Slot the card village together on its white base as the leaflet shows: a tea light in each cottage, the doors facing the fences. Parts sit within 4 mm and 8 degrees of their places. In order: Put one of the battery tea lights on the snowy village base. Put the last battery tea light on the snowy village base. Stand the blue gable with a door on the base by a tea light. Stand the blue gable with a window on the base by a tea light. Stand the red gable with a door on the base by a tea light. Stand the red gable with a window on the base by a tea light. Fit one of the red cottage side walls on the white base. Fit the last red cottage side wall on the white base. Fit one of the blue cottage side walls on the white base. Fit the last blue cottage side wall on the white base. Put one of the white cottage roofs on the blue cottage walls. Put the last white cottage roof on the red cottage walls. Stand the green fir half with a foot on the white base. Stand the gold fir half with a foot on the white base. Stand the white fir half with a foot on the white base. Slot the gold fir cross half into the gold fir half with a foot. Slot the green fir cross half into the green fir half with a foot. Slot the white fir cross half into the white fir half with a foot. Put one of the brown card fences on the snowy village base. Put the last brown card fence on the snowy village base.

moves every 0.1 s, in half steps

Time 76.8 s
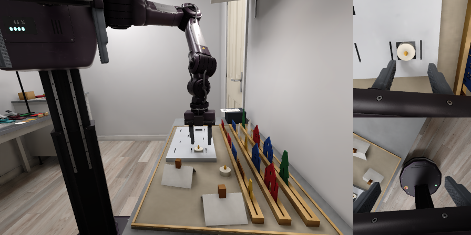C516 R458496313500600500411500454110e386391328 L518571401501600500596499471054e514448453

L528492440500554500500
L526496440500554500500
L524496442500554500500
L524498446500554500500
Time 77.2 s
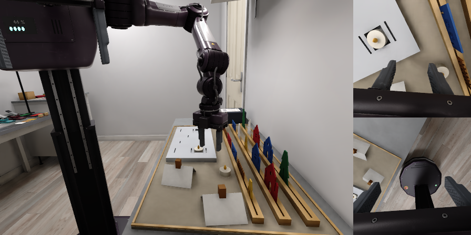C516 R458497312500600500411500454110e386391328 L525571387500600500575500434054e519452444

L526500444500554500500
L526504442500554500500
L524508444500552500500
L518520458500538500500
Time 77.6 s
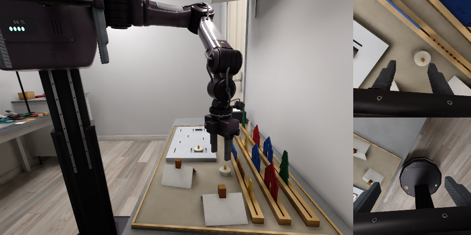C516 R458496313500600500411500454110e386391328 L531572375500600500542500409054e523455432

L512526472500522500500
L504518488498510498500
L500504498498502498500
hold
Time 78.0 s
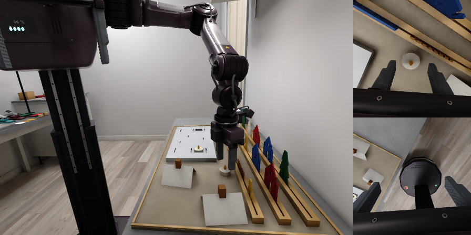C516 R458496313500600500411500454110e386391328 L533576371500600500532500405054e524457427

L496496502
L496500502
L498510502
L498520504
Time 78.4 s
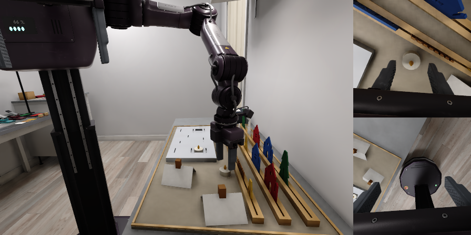C516 R458496313500600500411500454110e386391328 L533577371500600500532500405054e524458427

L496524504e502508480
L496520502e502508480
L498514500e502506484
L498510502
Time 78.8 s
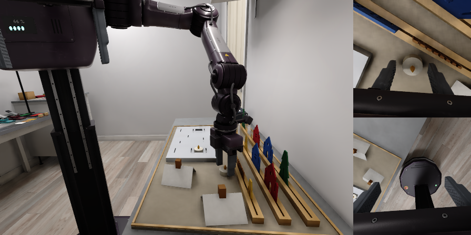C516 R458497313500600500411500454110e386391328 L533582371500600500532500405054e524459424

hold
hold
L498498502500500500478
hold
L496498500
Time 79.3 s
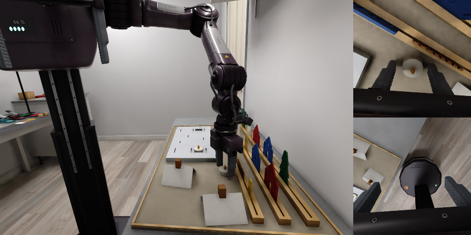C516 R458496313500600500411500454110e386391328 L533583371500600500532500405052e524459423

hold
hold
hold
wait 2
L498470500
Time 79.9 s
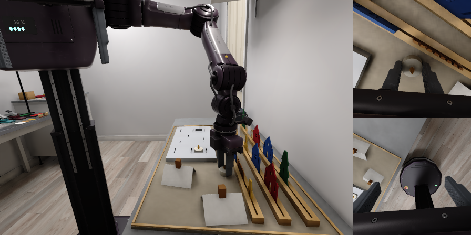C516 R458496313500600500411500454110e386391328 L533583371500600500532500405034e524459423

L498442502
L498426512
L494424526502496500500
L490446556502484500500
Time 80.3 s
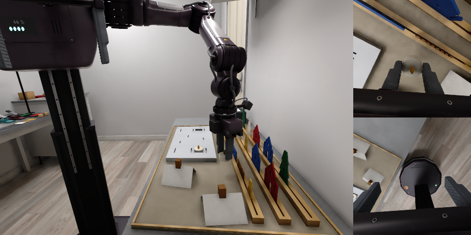C516 R458496313500600500411500454110e386391328 L533568374500600500533500406034e523454433

L488476586500470500500
L486498606500464500500
L486508612500460500500
L485512614500460500500
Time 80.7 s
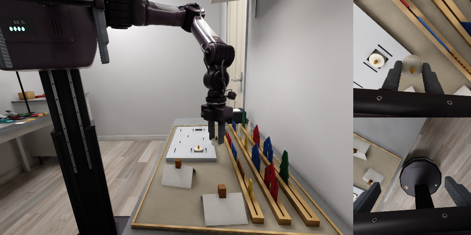C516 R458496313500600500411500454110e386391328 L530566396500600500557500418034e515449451

L483512612500460500500e454480568
L483512612500460500500e452482560
L486510610500460500500e450480556
L485510614500460500500
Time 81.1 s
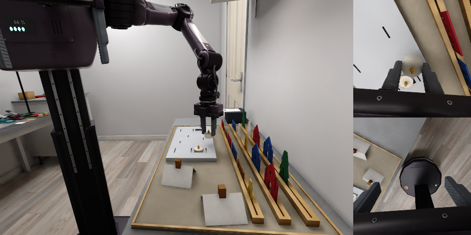C516 R458496313500600500411500454110e386391328 L527569421500600501579500439034e503444466

L486512612498460500500
L484512614500460500500
L486510612500460500500e454488532
L486510608500460500500e458496528
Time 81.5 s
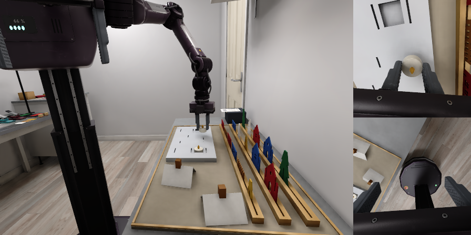C516 R458497313500600500411500454110e386391328 L524572446500600500594500467034e493440474

L486510604500462500500e462498524
L488508582500474500500
L492506556500484500500
L496502528
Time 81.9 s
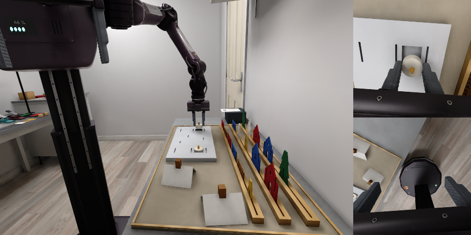C516 R458496313500600500411500454110e386391328 L522574464500600500599500488034e486439478

L496498510
hold
L498498500
hold
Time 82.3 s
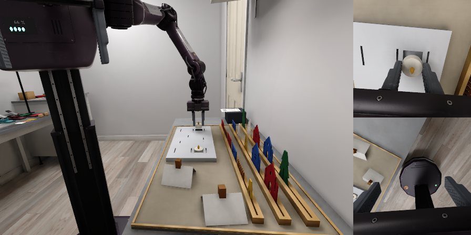C516 R458496313500600500411500454110e386391328 L522574465500600500599500489034e486439478

L498502500
L498506500500500498500
L498506500
L498506500
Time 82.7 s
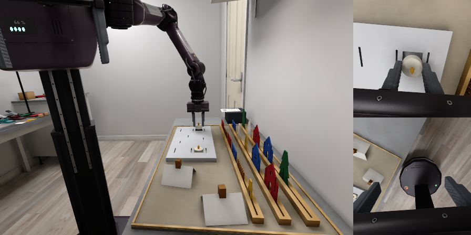C516 R458496313500600500411500454110e386391328 L522576465500600500599500489034e486440478

L498506500
L498508500
L498508500
L498508500
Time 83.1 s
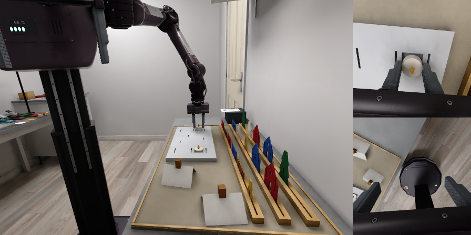C516 R458496313500600500411500454110e386391328 L522578465500600500599500489034e488441477

L498508500
L498508502
L496508500500500500497
L496508500
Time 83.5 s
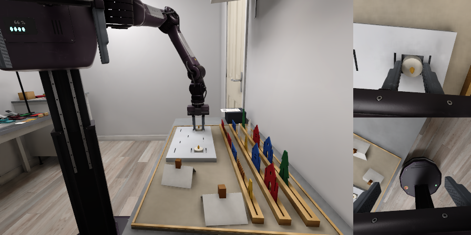C516 R458496313500600500411500454110e386391328 L522580465500600500599500489034e489443477

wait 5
L498498500500500500507
hold
hold
hold
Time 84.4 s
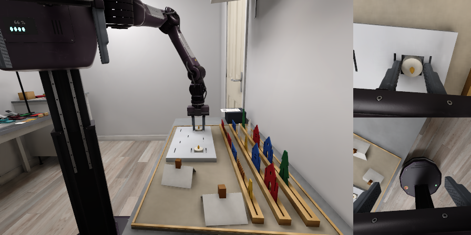C516 R458496313500600500411500454110e386391328 L522581465500600500599500489041e489443477

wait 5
L498498502
hold
hold
L496498502
hold
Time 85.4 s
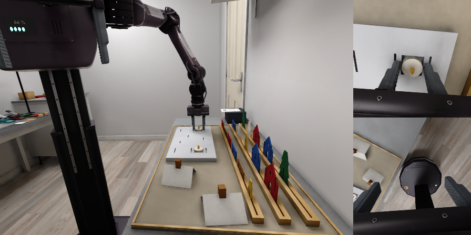C516 R458496313500600500411500454110e386391328 L522581465500600500599500489041e489443477

hold
L498474500
L500446498500500498481
L506432486
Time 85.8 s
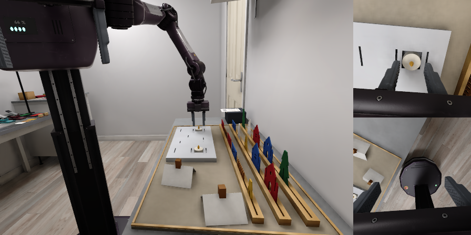C516 R458496313500600500411500454110e386391328 L522573465501600500599499489041e486439478

L518432466e486468502
L534450440e508490494
L550470420e536512482
L558484406500500502500e552524474
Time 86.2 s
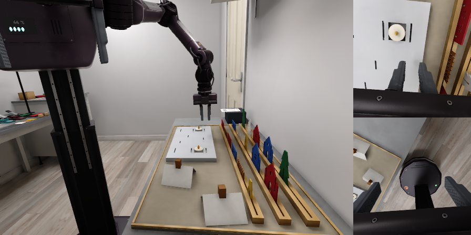C516 R458496313500600500411500454110e386391328 L532563450501600500599499489022e488436476

L558490406
L556490406
L554488408
L552488408
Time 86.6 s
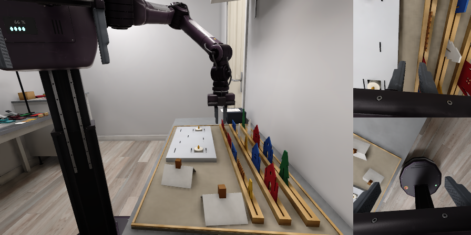C516 R458496313500600500411500454110e386391328 L545562429500600500599500489022e501441468

L554488408
L556490408
L556490408
L556490406
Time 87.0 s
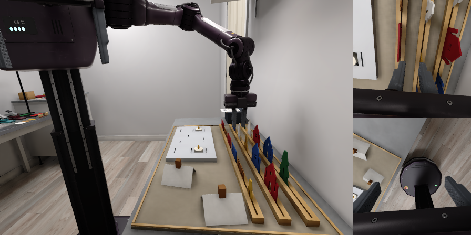C516 R458496313500600500411500454110e386391328 L558560408500600500599500489022e513447454

L556488408
L552488410
L548490416
L538492434e526514422
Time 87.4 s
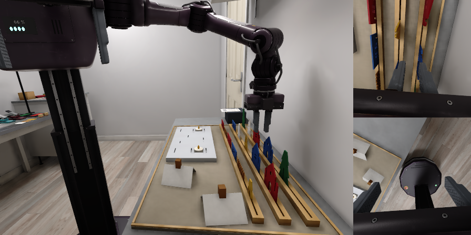C516 R458496312500600500411500454110e386391328 L570558389500600500599500489022e522453437

L526492456
L514492478
hold
hold
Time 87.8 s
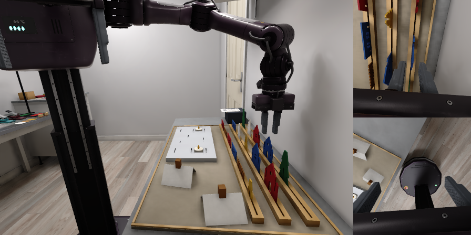C516 R458496313500600500411500454110e386391328 L573557384500600500599500489022e524454429

hold
L498516502
L498534502
L498538502
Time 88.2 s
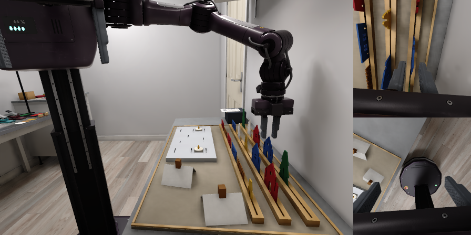C516 R458496313500600500411500454110e386391328 L573563385500600500599500489022e524455428

L498532502
L498524502
L498516502
hold
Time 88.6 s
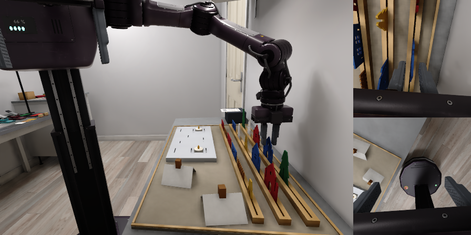C516 R458496313500600500411500454110e386391328 L573568385500600500599500489022e524457425

L496500502
L496498500500500500478
hold
L498496500
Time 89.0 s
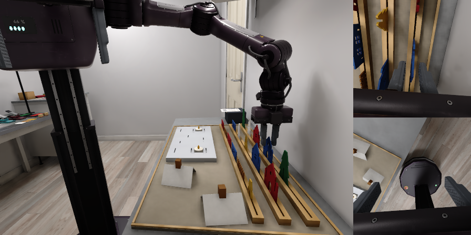C516 R458496313500600500411500454110e386391328 L573568385500600500599500489022e524457425

hold
hold
hold
hold
hold
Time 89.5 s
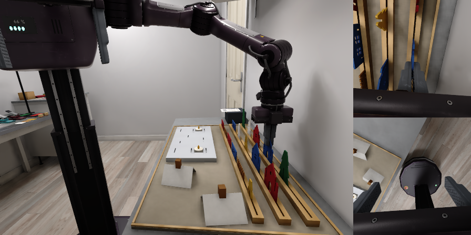C516 R458496313500600500411500454110e386391328 L573568385500600500599500489002e524457425

L496470502
L492438504
L478416510
L458410516
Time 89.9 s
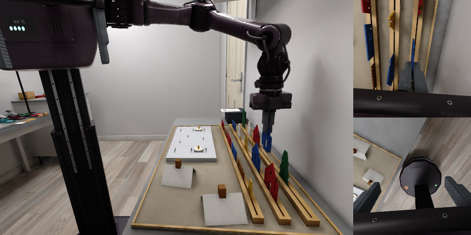C516 R458496313500600500411500454110e386391328 L570554386501600500599499489002e523453432

L432434526
L408468534
L394492538
L388502539
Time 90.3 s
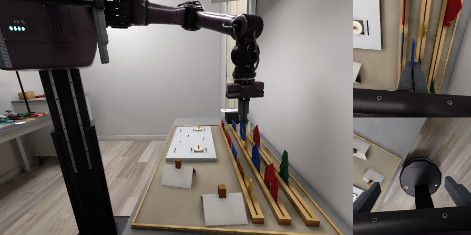C516 R458496313500600500411500454110e386391328 L550548393501600500599499489002e516449449

L386504539e462494564
L386504539e458496560
L388504540500500500500e456492554
L390508540
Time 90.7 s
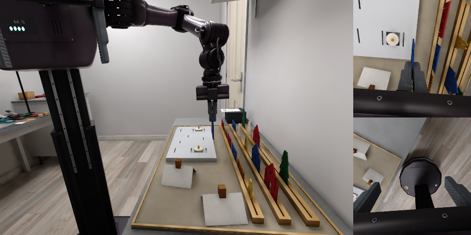C516 R458496313500600500411500454110e386391328 L526549402501600500599499489002e506447463

L398522538
L412538532
L444546520
L476546508
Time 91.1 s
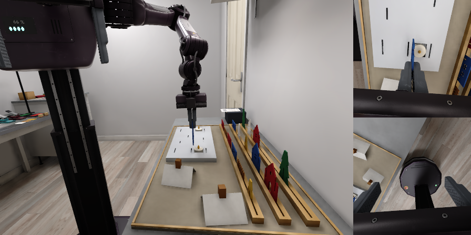C516 R458496313500600500411500454110e386391328 L510558407501600501599499489002e502444467

L492528502
hold
hold
hold
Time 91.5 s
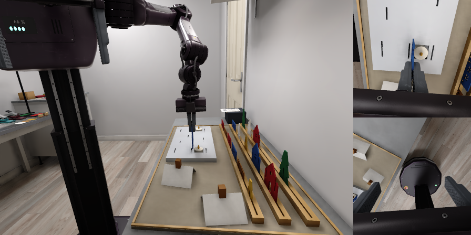C516 R458496313500600500411500454110e386391328 L510560407500600501599500489002e503445466

hold
hold
L496502502
L492504502
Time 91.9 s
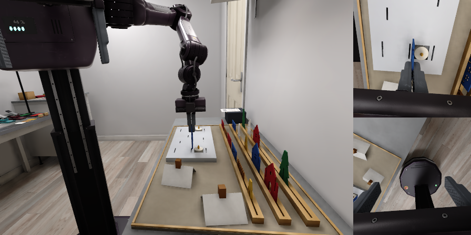C516 R458496313500600500411500454110e386391328 L509561408500600501599500489002e503445466

L490504502
L490506502
L492506502
L494508502
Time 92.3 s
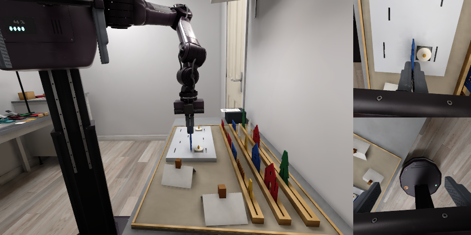C516 R458496313500600500411500454110e386391328 L508562408501600501599500489002e504445465

L496508500
L498508500e504506496
L498508500e504508496
L498508500
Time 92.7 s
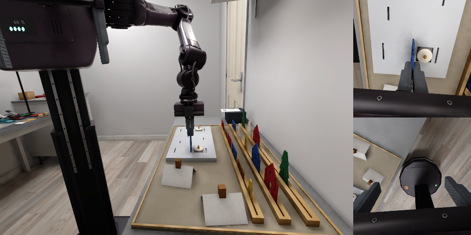C516 R458496313500600500411500454110e386391328 L508565408500600501599500489002e505446464

L498508502
L498508502
L498508500
hold
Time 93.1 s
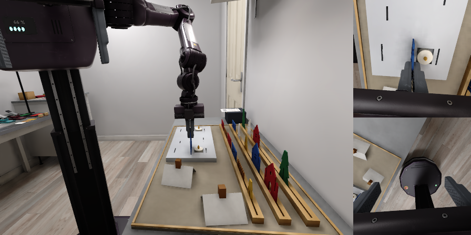C516 R458496313500600500411500454110e386391328 L508567408500600501599500489002e506446463

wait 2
L496498502500500500510
L496498502500500500507
hold
L498498500
hold
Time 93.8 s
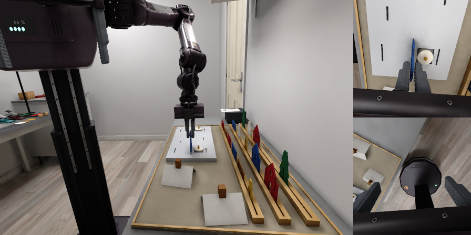C516 R458496313500600500411500454110e386391328 L508567408500600501599500489008e506446463

hold
hold
hold
hold
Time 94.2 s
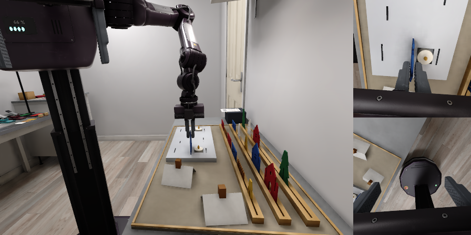C516 R458496313500600500411500454110e386391328 L508567408500600501599500489008e506446463

L498470502500502500514
L500444500
L510444492
L526456480
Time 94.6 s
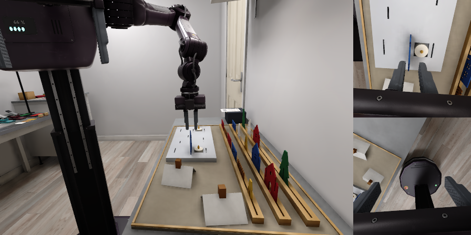C516 R458496313500600500411500454110e386391328 L510557406500600500599500488022e502444467

L554476462500498500500
L580496446
L592504436
L592504434
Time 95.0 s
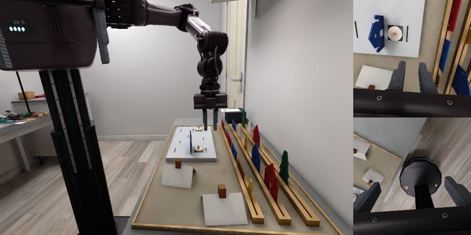C516 R459497312500600500411500454110e386391328 L528556394500600500599500488022e511447457

L590504436
L590502438
L590502438
L586502440
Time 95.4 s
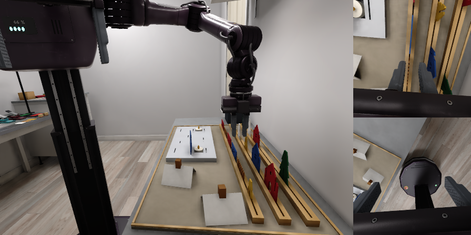C516 R458496313500600500411500454110e386391328 L549557380500600500599500489022e520451441

L568502452e526508426
L546500468
L524496484
hold
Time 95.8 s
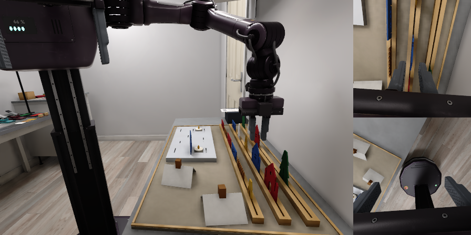C516 R458497312500600500411500454110e386391328 L558558373500600501599500488022e524453429

hold
hold
L498516502
L498534502
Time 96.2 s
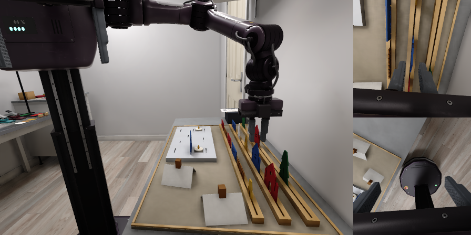C516 R458496313500600500411500454110e386391328 L558560374500600500599500488022e524453429

L496538502
L496532502498500500500
L496524502
L496516502
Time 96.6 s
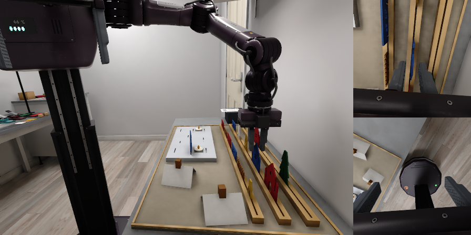C516 R458496313500600500411500454110e386391328 L558567374500600500599500488022e524455426

L496508502
hold
L498498500
L498498500500500500478
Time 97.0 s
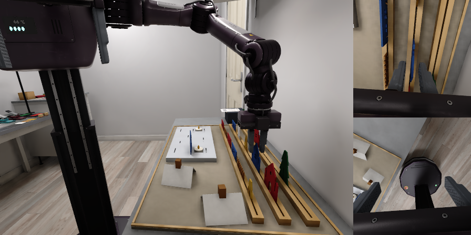C516 R458496313500600500411500454110e386391328 L558568374500600500599500489022e524456426

hold
hold
hold
hold
hold
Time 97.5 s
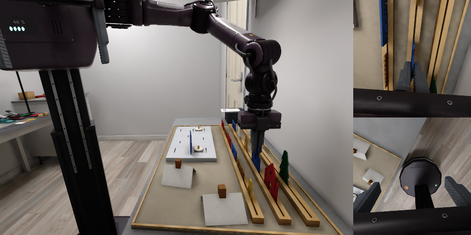C516 R458496313500600500411500454110e386391328 L558568374500600500599500488002e524456426

hold
hold
L496470502
L494442504
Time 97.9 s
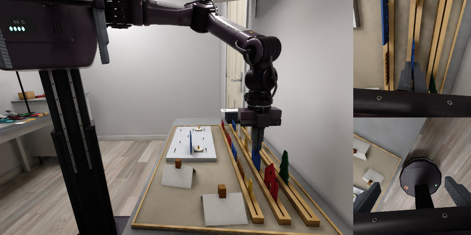C516 R458496312500600500411500454110e386391328 L558564374500600499599500488002e524455427

L482424514
L466424530
L446450552
L428484570
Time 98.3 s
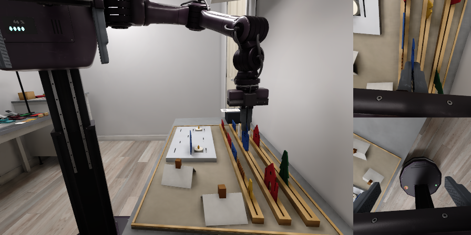C516 R458496313500600500411500454110e386391328 L549552382501600500599499488002e520451441

L420510576
L418526576
L420532574e464494560
L426532568e464494554
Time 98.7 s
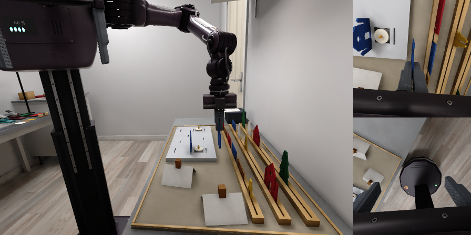C516 R458497313500600500411500454110e386391328 L532558399500600500599500489002e511448457

L440524554e470496540
L458516538e480494524
L478508520
hold
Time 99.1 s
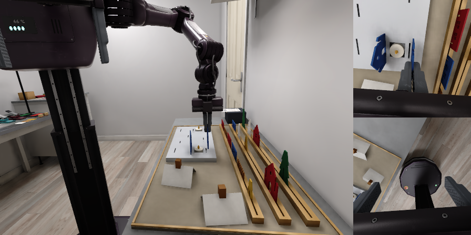C516 R458496313500600500411500454110e386391328 L525561406500600500599500488002e506447463

hold
L498498500
L496498502
L492500504
